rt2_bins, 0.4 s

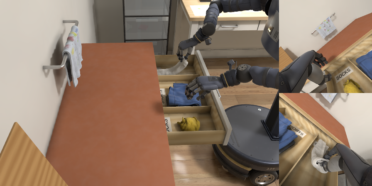R 524 -143 720, 11 0 -99, 99 1 11, 0, tips 18 38 125, 22 54 127, 9 53 127, -12 47 122, -28 49 109. L 554 310 823, 42 -3 -91, -90 7 -42, 36, tips 15 -22 124, 21 -72 125, 4 -72 125, -12 -72 122, -28 -74 109. Base. Camera 806 1179 1550, -2 -77 -63, -100 2 0

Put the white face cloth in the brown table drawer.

0 116 129 108 128 143 128 255 128 128 128 128 128 128 128 128 128 128 128 128 128 128 128 128 128 128 128 128 128 160 128 128 128 128 128 128 128 128 128 128 128 128 128 128 128 128 128 128
